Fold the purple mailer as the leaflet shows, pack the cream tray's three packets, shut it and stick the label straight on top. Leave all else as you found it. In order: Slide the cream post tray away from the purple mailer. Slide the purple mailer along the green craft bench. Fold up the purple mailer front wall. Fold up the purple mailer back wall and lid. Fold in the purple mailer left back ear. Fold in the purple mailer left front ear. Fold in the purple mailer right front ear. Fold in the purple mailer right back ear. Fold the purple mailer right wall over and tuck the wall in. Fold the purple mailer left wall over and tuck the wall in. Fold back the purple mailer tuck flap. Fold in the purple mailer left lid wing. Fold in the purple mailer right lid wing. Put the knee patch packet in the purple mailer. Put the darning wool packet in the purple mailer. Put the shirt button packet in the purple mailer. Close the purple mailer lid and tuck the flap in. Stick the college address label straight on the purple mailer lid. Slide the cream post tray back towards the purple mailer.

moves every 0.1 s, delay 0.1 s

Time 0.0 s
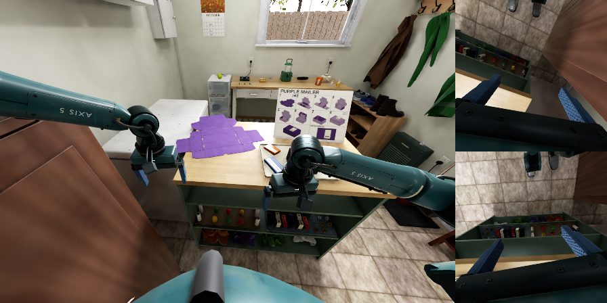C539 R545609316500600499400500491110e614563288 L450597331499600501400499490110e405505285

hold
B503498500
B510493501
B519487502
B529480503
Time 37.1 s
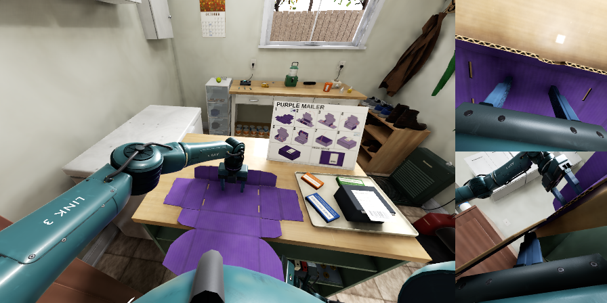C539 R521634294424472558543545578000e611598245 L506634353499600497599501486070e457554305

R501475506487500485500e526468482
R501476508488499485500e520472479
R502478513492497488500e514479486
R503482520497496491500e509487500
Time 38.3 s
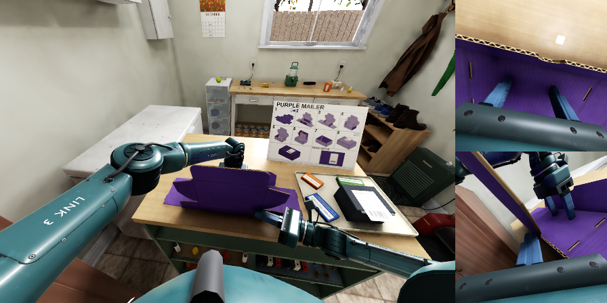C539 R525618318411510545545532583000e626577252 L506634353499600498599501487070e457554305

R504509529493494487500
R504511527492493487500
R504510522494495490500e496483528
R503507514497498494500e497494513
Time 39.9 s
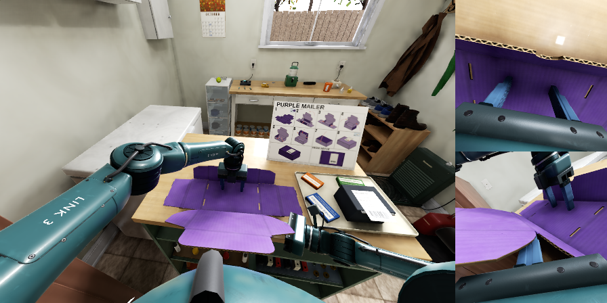C539 R529622311412521542547529584000e628574249 L506634354499600498599501487070e457554305

R536521487493492478500
R523513492495495487500
R508505498498498495500
hold
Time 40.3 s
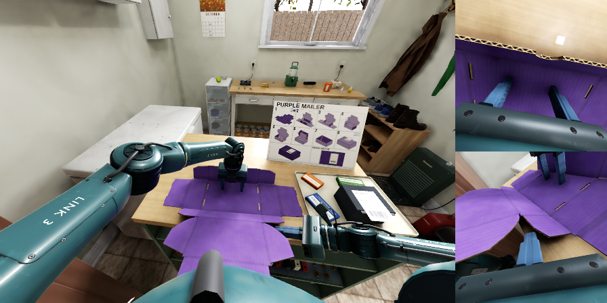C539 R541629306416545531544524586000e633557254 L506634353499600498599501487070e457554305

hold
R504498510500497501500
R507495520500493501500
R507490525500492501500
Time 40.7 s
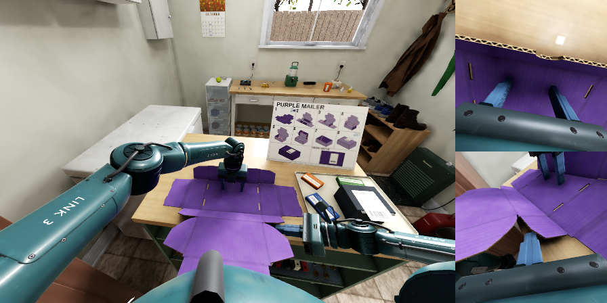C539 R542628309415545528542524587000e633557255 L506634354499600498599501487070e457554305

R503486525499493501500
R496486525499493501500
R488488524500493501500
R482491521500493501500
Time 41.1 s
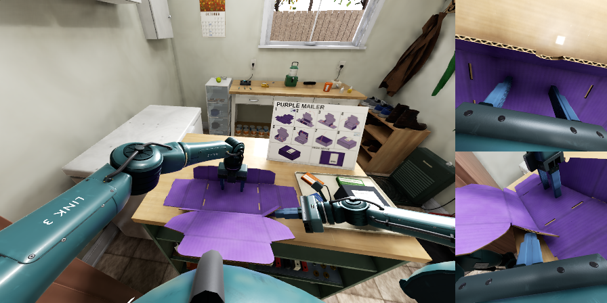C539 R542623319412544518531526591000e631558260 L506634353499600498599501487070e456554305

R479493518500493501500
R475497511500493501500
R472501503500493501500
R472505495500493500500e489509518
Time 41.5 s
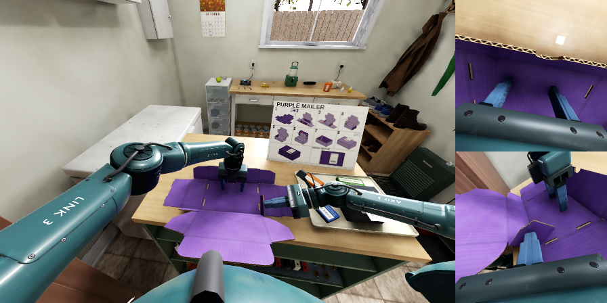C539 R532621324410542509521526594000e627563269 L506634353499600498599501486070e456554305

R474509490500494500500e490508515
R476514487500495500500
R480517487500495500500
R488512492
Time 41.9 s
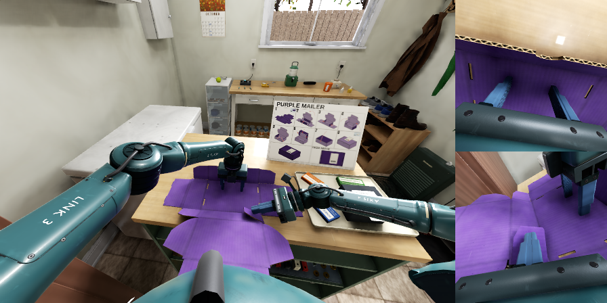C539 R522625320409543501513526596000e622567275 L506634353499600498599501486070e456554305

R496505497
hold
hold
hold
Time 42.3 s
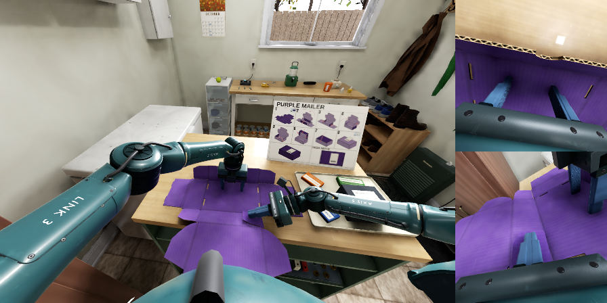C539 R520627318409542499511526596000e621569276 L506634353499600498599501486070e456554305

R513490509499503500540 L500498496
R524480517497507499500 L498490494
R527481518489513493500 L491488490500499499500
R523489512480518488500 L483492483502498499500
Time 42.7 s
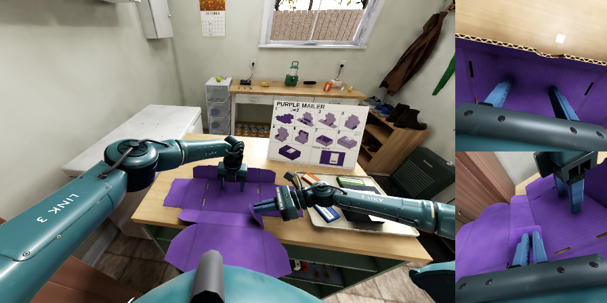C539 R526622323410544504518529594012e623565274 L505631351499600497599500486070e454553305

R521494510475521485500 L478497480502497499500e463482503
R522495510474522485500 L479499480501497500500
R523495509474522485500 L484503484501498500500
R522495509475520484500 L490507489
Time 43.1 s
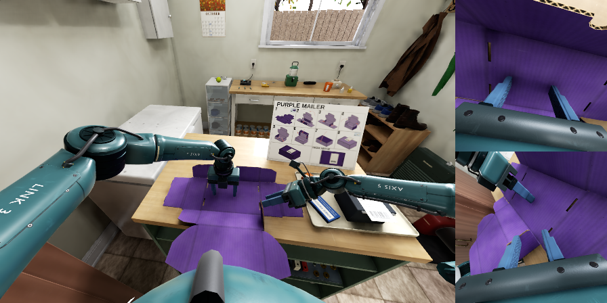C539 R536619327424564510552550569040e626554274 L497630343500600499600500490070e441546306

R516494515483508482500 L495512495
R511493522493493481500 L498514499
R506492528500480480500e474487540 L500510500
R504490531504473479500
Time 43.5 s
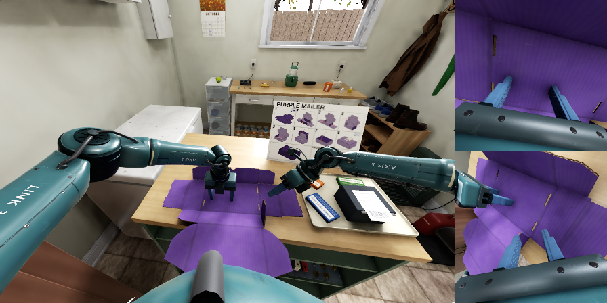C539 R542616334444583499567546558040e623547281 L495634341500600500600500491070e437547306

R503490533506470479500
R504491535506469480500
R506496540505468482500 L500505500500500499500
R508501544503468484500
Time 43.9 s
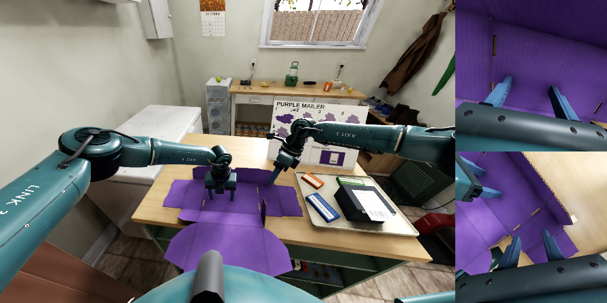C539 R544612348474596488545523586040e609541298 L495634341499600500600501491070e438546306

R509507541501470488500
R509513532500476494500
R506523511497487507500
R503529492495498516500
